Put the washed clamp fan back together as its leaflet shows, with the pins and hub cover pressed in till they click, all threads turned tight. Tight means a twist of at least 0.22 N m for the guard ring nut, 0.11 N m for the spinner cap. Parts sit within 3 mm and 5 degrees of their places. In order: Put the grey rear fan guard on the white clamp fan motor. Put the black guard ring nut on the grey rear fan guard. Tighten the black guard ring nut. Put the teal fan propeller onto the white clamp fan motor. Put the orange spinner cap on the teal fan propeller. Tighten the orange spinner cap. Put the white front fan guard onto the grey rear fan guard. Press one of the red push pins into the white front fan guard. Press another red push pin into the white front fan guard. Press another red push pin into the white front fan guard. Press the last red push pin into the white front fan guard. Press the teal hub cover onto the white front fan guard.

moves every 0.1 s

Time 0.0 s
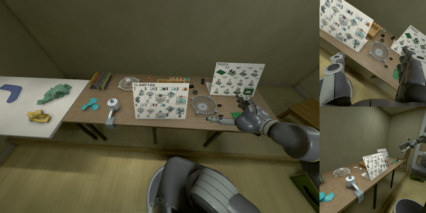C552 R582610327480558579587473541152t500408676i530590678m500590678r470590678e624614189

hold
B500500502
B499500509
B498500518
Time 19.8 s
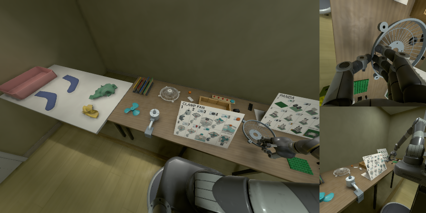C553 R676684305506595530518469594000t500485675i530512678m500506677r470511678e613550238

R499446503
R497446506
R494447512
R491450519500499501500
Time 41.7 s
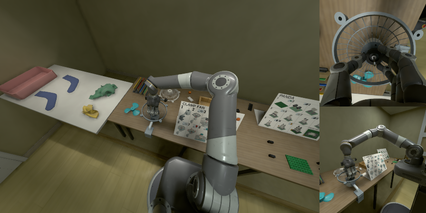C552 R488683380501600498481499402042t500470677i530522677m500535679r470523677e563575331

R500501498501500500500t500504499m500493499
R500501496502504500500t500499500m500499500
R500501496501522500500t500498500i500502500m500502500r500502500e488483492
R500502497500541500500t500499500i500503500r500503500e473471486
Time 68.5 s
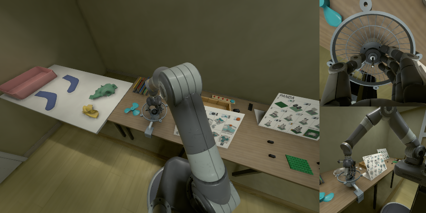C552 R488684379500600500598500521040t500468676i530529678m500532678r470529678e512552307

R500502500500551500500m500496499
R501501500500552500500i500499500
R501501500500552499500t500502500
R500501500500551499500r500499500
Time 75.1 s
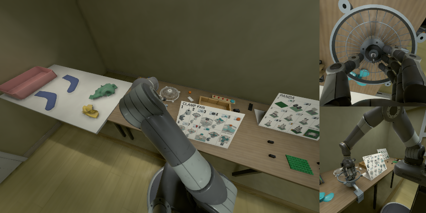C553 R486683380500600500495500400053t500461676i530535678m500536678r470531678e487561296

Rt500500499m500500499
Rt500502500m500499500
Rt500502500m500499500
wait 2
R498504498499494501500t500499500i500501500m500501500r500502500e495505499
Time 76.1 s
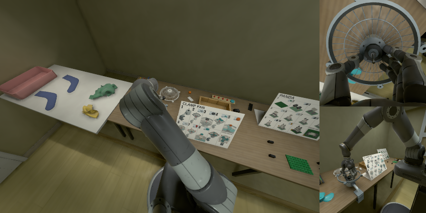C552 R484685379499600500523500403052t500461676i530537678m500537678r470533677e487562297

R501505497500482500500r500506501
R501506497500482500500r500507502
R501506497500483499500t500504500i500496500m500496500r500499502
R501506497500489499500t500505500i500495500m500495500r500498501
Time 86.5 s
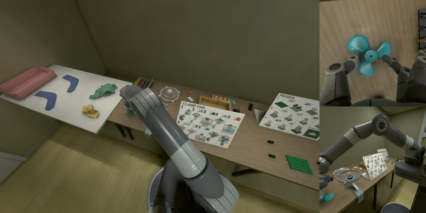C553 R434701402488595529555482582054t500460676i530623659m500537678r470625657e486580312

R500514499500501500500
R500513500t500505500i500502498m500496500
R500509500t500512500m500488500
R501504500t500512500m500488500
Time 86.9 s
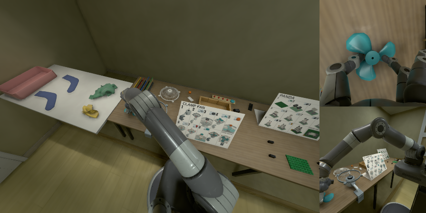C553 R434706401488595529556482581046t500464676i530622659m500534678r470625657e485584313

Rt500504499i500502498m500495499
Rt500510497i500499500m500485495r500495504
Rt500518494i500496503m500472489r500493506
Rt500523492i500494505m500466486r500493506
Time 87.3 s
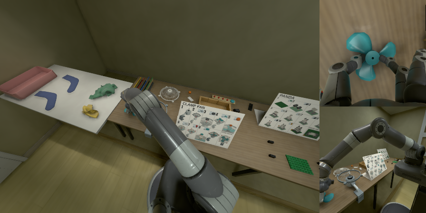C553 R434706402488595529556482581034t500469675i530617663m500527677r470621660e485584313

R500500500t500520493i500494504m500471488r500492506
Rt500519494i500495504m500474490r500492506
R500498500t500513497i500494504m500482495r500492506
R500489500t500510498m500486496r500492505
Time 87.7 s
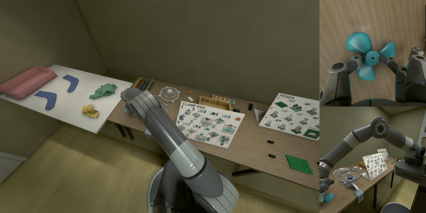C553 R434706402488595529556482581034t500470675i530609670m500527677r470612667e485584313

R500478500r500492505
R500465500i500498501m500485495r500492505
R500456500i500498501r500492504
R502452499t500512497i500498501m500483495r500495503
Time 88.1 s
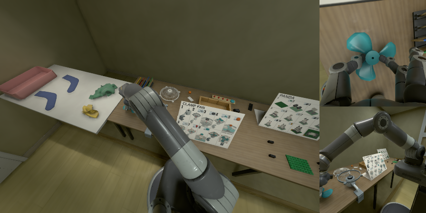C553 R434692402488595529556482581034t500470676i530605672m500527678r470602673e488575310

R505451498t500514495i500497501m500480493r500497501
R510451495t500517495i500497501m500476492r500497501
R517454492t500519494i500496502m500473490
R527461489t500521493i500495502m500470488r500496501
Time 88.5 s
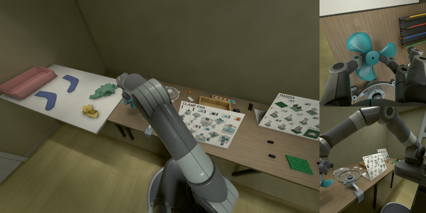C553 R439671399488595530556482581034t500470676i530602673m500527678r470597675e493562303

R536469486499499499500t500523492i500495502m500466486
R541480483i500496502
R544489481i500497501
R546496480499500500500
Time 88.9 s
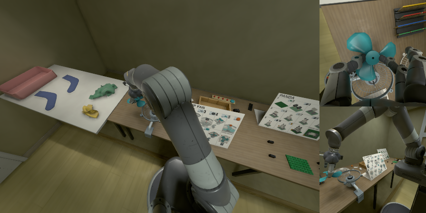C553 R456661392488595529555482582033t500471676i530596676m500527678r470594676e505547296

R547500480
R547502480t500520493i500499501m500470488r500500501
R546503480t500518494m500473490r500499501
R543504481500501500500t500512496i500497501m500482494r500497502
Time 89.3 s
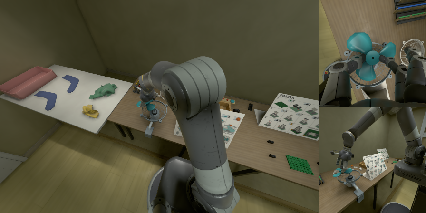C553 R477662383487595529555482582033t500471676i530595676m500527678r470595676e517538290

R538506483500502500500t500510497i500498501m500485496r500498501
R525511489
R511515495i500501499r500501499
R503511499t500510497i500501499m500484495
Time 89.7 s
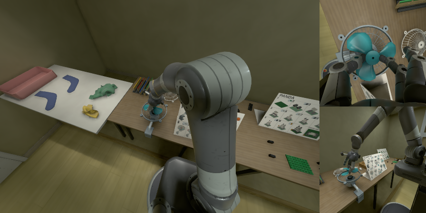C553 R488666379487595530556482581034t500470676i530593677m500528678r470593677e522536288

hold
hold
Ri500501500r500501500
hold
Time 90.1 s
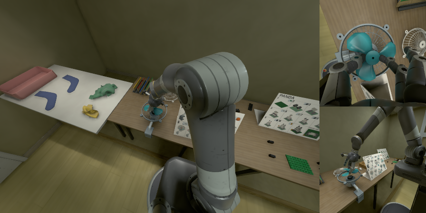C553 R488667378488595529556482581034t500470676i530594676m500528678r470594676e522536288

R500503500
R500505500
R500505500500500499500
R500505500
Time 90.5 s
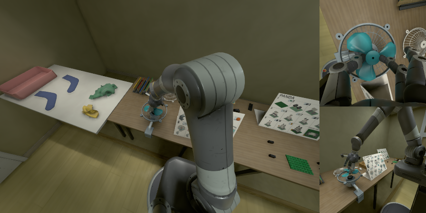C553 R488669378488595529556482581034t500470676i530595676m500528678r470594676e521537289

R500505499
R500505500
R500505500
R500506500
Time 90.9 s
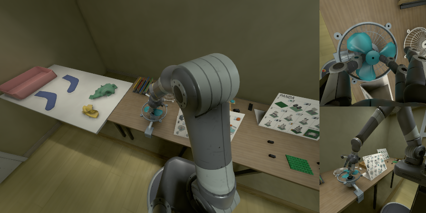C553 R488671378489595529556482581034t500470676i530595676m500528678r470594677e520537291

R500506500
R501505500
R501505500
R500505500
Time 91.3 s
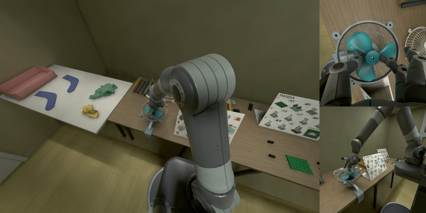C553 R488674378489595529556482581034t500470676i530595676m500528678r470594677e520538292

R500505500
R500505500
R500506500
R500506500
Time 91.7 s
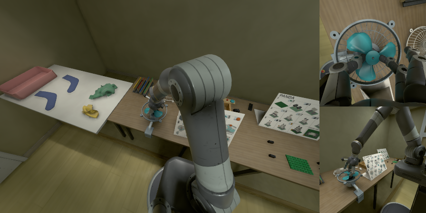C552 R488676378489595529556482581034t500470676i530595676m500528678r470594677e519539294

R500505500
R500505500
hold
hold
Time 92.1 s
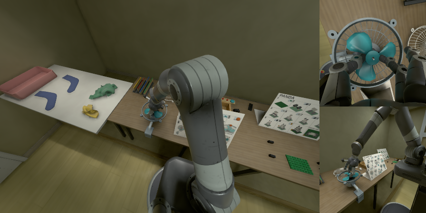C552 R488678379489595529556482581034t500470676i530595676m500528678r470594677e519540295

hold
Rt500506499m500491498
R500500500t500501500m500499500
Rt500499500m500501500
R500498500t500497500m500502500
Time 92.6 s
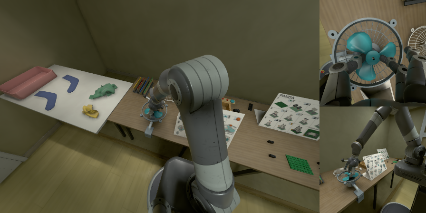C553 R488678378489595529556482581037t500469676i530595676m500530678r470594677e519540295

R500487500t500496500m500503500
R501475501500501501500t500500499m500499500
R506464504500504502500i500509496m500500499r500509496
R514461511500508503500t500501500i500519490m500499500r500517491
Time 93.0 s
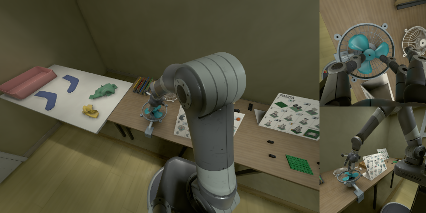C552 R490666380488595530560483578039t500468675i530599674m500530678r470599675e522536289

R525477521500511503500i500523486r500517490
R536498530500514503500i500518487m500501500r500516490
R540513535500514503500i500510492r500514490
R540516535500513503500i500507494r500511491
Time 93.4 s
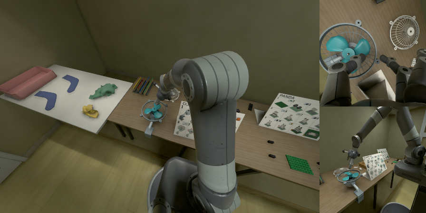C553 R506666393490594532575486565040t500468676i530620661m500531678r470619662e526537293

R540516533501513502500i500505496r500507494
R540517533501513502500
R540517533501512503500r500502498
R540517533502512503500
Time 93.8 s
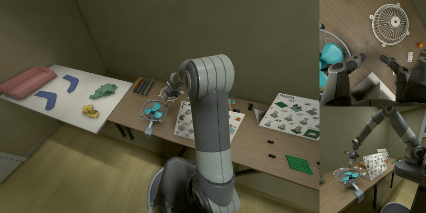C553 R524673408493594534587489549040t500468676i530625657m500531678r470624657e530545306

R540517533502512502500
R539517533502511502500
R540517533502511503500
R541516533502511503500
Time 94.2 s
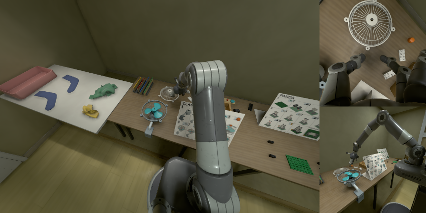C553 R541681423495593537594492533040t500468676i530625657m500531678r470624657e536555318

R540516533502511502500
R539517534502510502500
R539517534502510502500
R541516533502510502500
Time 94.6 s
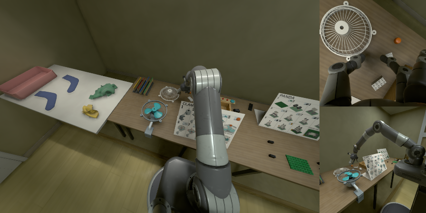C553 R559688438498592538598495517040t500468676i530625657m500531678r470624657e542569329

R540516533503510502500
R539516534503509503500
R537516532502508503500
R535515529502508502500
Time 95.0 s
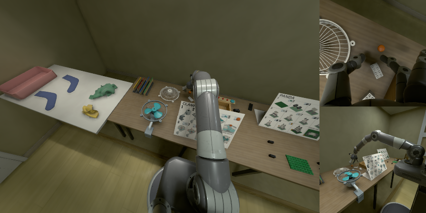C553 R576695453499592540600499504040t500468676i530625657m500531678r470624657e551587338

R527512524502506501500
R519508517502504501500
R510503509502502500500
R503500503
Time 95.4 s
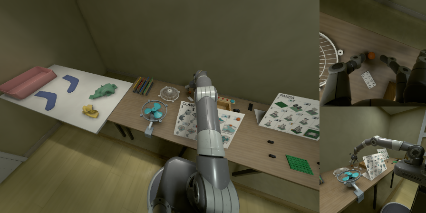C553 R583698459501591542600500498040t500468676i530625657m500531678r470624657e557601341

hold
hold
R499508501
R498515502
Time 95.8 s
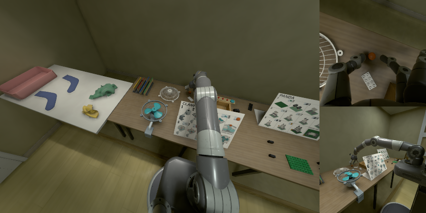C552 R583701459501591542600500498040t500468676i530625657m500531678r470624657e557601342

R499517502
R499513501501500500500
R500512499
R500510500t500504500m500496500
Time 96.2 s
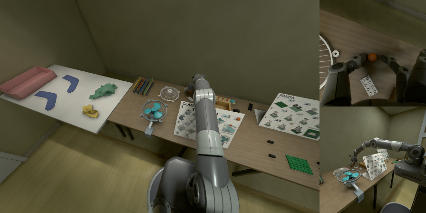C552 R583706460501591542600500498040t500468676i530625657m500531678r470624657e557606342

R500507501t500505500m500490500
R500504500t500505500
Rt500505500m500495500
Rt500505500m500497500
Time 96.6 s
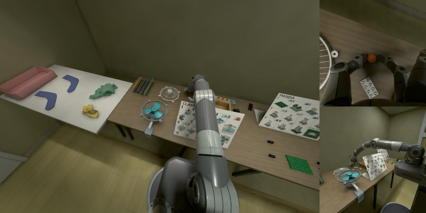C552 R582708460501590543600500498026t500473676i530625657m500522678r470624657e557607342

Rt500505500
Rt500502499m500496499
Rt500506498i500497502m500488496r500495504
Rt500511496i500493506m500481493r500493506
R501500500t500513495i500492506m500481492r500492506
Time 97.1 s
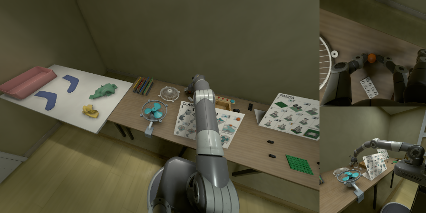C552 R582708460501590543600500498022t500474676i530620661m500519677r470620661e557607342

R500490499t500514495i500492506m500482493r500492506
R498478497t500512496i500492506m500485494r500492506
R488469490500499500500t500510497i500492505m500487496r500492505
R476470480500498500500t500509497i500492505m500489496r500492505
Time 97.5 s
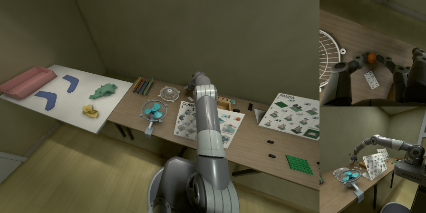C553 R579698457500590543600500499022t500474675i530610668m500519677r470610668e555598341

R467476472500497500500t500508498i500492505m500491497r500492505
R462482468499496500500t500509498i500492505m500488496r500492505
R461486467499496500500t500510497i500492505m500486495r500492504
R461486466499495500500t500512496i500493504m500484494r500491504
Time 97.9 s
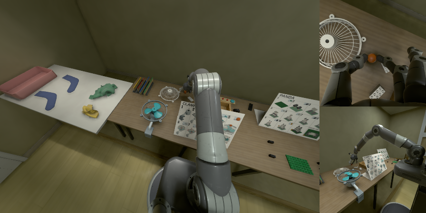C553 R562690442498590543600500505022t500475676i530601674m500519678r470600673e547576333

R460486466499495500500m500482493r500493503
R461486466499495500500t500513496
R460487466499495500500i500498500
R461486467499495500500t500512496r500499501
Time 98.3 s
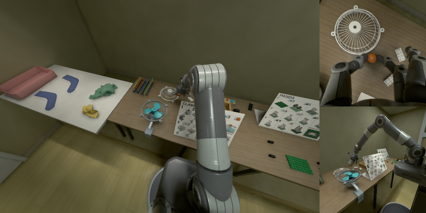C553 R545684427495590543599499513021t500475676i530596676m500519678r470595676e540560323

R461486467499494500500i500498500m500483493
R461486467499494501500
R460486467499494501500t500511496i500499501m500484494
R461486467499493500500
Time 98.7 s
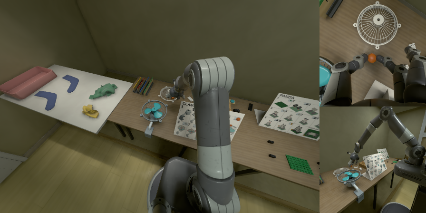C553 R527678412490590542598500522021t500475676i530595676m500519678r470595676e534549312

R461487467499493500500
R461487467499493500500
R461486467500492500500
R461486467500492500500
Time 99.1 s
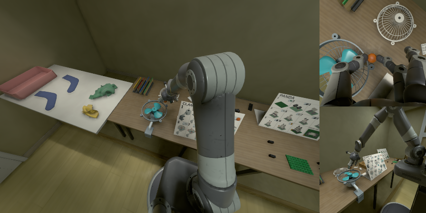C553 R510672397486590542594500533021t500475676i530595676m500519678r470594676e530541300

R462486467499492500500t500507498i500499500m500489497
R461486467499492500500t500506498m500491497
R463488468499492500500t500507498m500489496
R466491471499492500500t500506498m500491496
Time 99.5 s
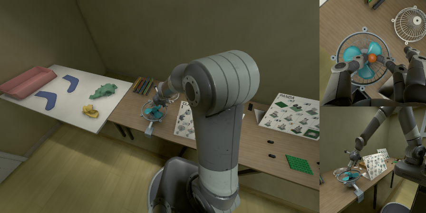C552 R493666383481590539590499544022t500475676i530594676m500520678r470594676e526535289

R477502481499494501500m500489496
R488512490t500504499i500501500m500494498r500501500
R496511497500499500500t500506498i500502499m500491497r500502499
Rt500505498m500492497r500501500
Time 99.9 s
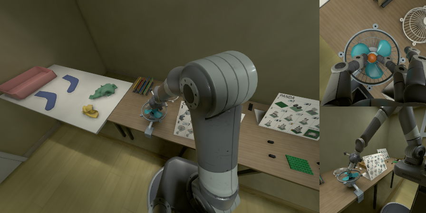C553 R488669378480590538588500548022t500474676i530595676m500520678r470595676e524535287

hold
hold
R502502501499500501500t500506498i500499500r500499500
R503504501499500502500
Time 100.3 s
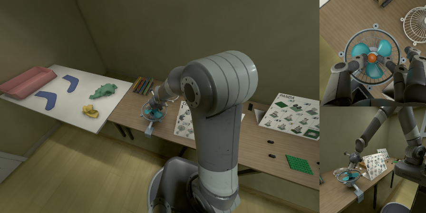C552 R488670379479590537588501548022t500474676i530595676m500520677r470595676e525535288

R503505501
R502504500
R500504499
R500504500
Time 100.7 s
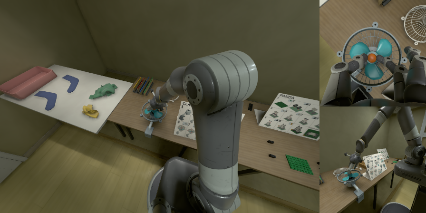C552 R489672379478590537588502548022t500474675i530594676m500520677r470595676e526536291

R501503500
hold
Rt500507498m500490497
Rt500508498m500488496
Rt500507498m500490497
R500500500t500502499m500497499
R500499500t500499500m500501500
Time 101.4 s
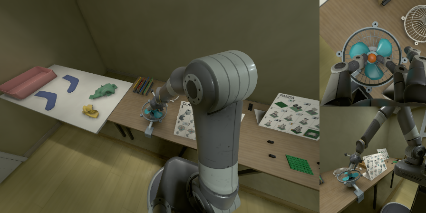C553 R489672379478590537588502548022t500475675i530594676m500520678r470595676e527536291

Rt500498500m500502500
R500500501499500500500t500496500m500503500
R500500501497500499500m500503500
R499500501494500497500i500504498m500504500r500504498
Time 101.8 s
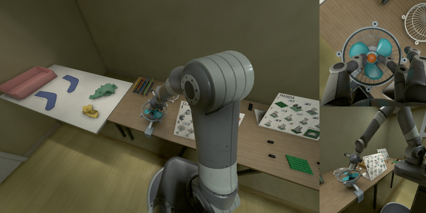C553 R489672379479592534588502548029t500471675i530594676m500524678r470595676e525536291

R498500500491500494500t500499500i500512494r500512494
R498500501489500493500i500516491m500503500r500517491
R498500502487500492500i500520488r500516490
R499500503486500492500r500516489
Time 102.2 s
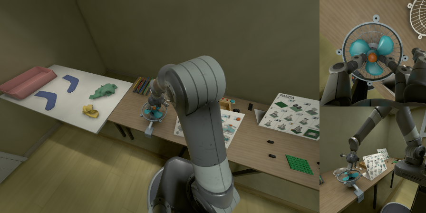C553 R488672379489598517588501548033t500470675i530613665m500527678r470612667e517540293

R498501502487500492500i500510493r500513490
R498501501489500493500i500508494
R499500501491500494500r500504497
R499500501494500496500i500504496r500503497
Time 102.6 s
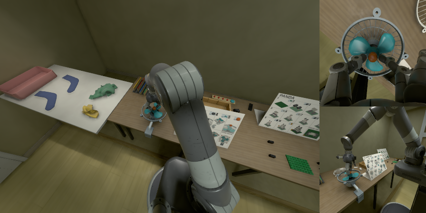C553 R488672379499600502588500547033t500470675i530623658m500527678r470623659e510546299

R500501500497500498500r500502498
R500500500i500501499
hold
hold
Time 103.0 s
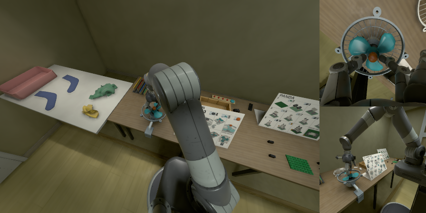C553 R488672379500600500588500547033t500470675i530625657m500527678r470624657e509548300

R500501500500477500500
R500500500500455500500
R501499500500449500500
R501499500500449500500
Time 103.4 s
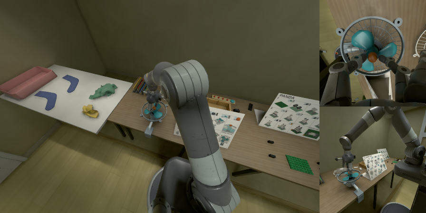C553 R488672379500600500542500591033t500470675i530624657m500527678r470624657e514547302

R500500499500450500500
R500500500500450500500
R500500500500449500500
R500500500500449500500
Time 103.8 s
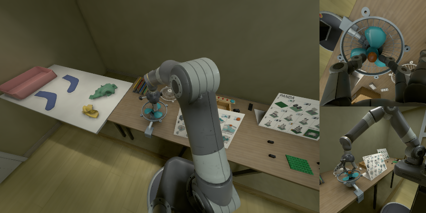C553 R488672379500600501465499594033t500470675i530624657m500527678r470624657e521547305

R501500500500449500500
R501500499499450500500e510502505
R500500499500450500500
R499500500500449500500
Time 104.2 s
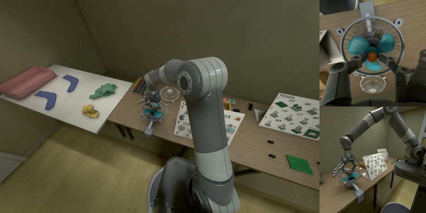C553 R488672379499600500409499541033t500470675i530624657m500527678r470624657e526547307

R501500500500449500500
R501500501500450500500
R500500500500450500500
R500500500500449500500
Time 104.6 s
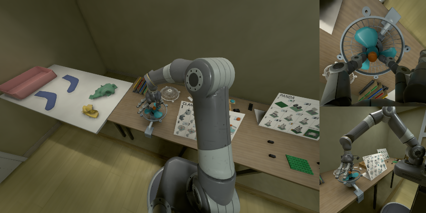C553 R488672379500600500407500464033t500470675i530624657m500527678r470624657e533548310

R500500500500449500500
R500500500500450500500t500503500m500496500
R500500500501450500500t500504500
R500500500500457500500m500496500
